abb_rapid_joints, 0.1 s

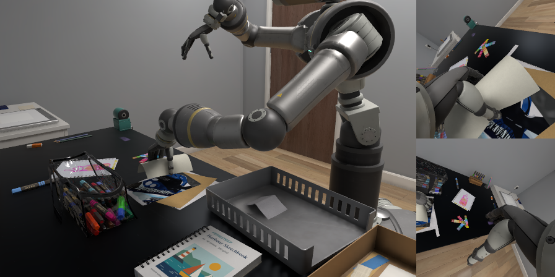R joints 108 47 -67 121 -113 98 -113, 579 -136 391, 0 0 -100, 100 0 0, 81, tips 13 -10 103, 18 89 104, 3 90 105, -11 90 102, -24 88 86. L joints 66 37 -61 85 64 -53 -12, 662 116 57, -1 2 -100, -65 76 2, 68, tips 13 0 105, 17 -80 105, 3 -80 105, -11 -75 102, -23 -76 91. Torso joints 205. Camera 393 1075 467, 12 -94 -30, -99 -12 -3
T_ROB_R: MoveAbsJ [108.1,47.0,-66.6,120.8,-112.9,97.9,-112.9], vmax, fine, tool0;
T_ROB_R: g_MoveTo 80.6;
T_ROB_R: Set_thumb [12.5,-10.4,103.3];
T_ROB_R: Set_index [17.8,89.0,104.3];
T_ROB_R: Set_middle [3.3,89.6,105.3];
T_ROB_R: Set_ring [-10.5,89.9,102.2];
T_ROB_R: Set_little [-23.7,87.8,85.8];
T_ROB_L: MoveAbsJ [65.5,36.6,-61.0,84.6,64.2,-52.7,-11.8], vmax, fine, tool0;
T_ROB_L: g_MoveTo 67.7;
T_ROB_L: Set_thumb [12.7,0.4,104.8];
T_ROB_L: Set_index [17.4,-80.0,105.3];
T_ROB_L: Set_middle [3.1,-79.8,104.9];
T_ROB_L: Set_ring [-10.6,-75.2,102.1];
T_ROB_L: Set_little [-23.3,-76.2,91.3];
Set_torso [205.5];

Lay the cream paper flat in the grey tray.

T_ROB_L: MoveAbsJ [65.3,37.5,-60.8,86.1,64.2,-52.9,-11.2], vmax, fine, tool0;
T_ROB_L: g_MoveTo 65.9;
T_ROB_L: Set_thumb [12.6,-0.5,104.9];
T_ROB_L: Set_index [17.4,-79.1,105.4];
T_ROB_L: Set_middle [3.0,-79.6,104.9];
T_ROB_L: Set_ring [-10.6,-74.2,102.1];
T_ROB_L: Set_little [-22.9,-77.1,91.6];
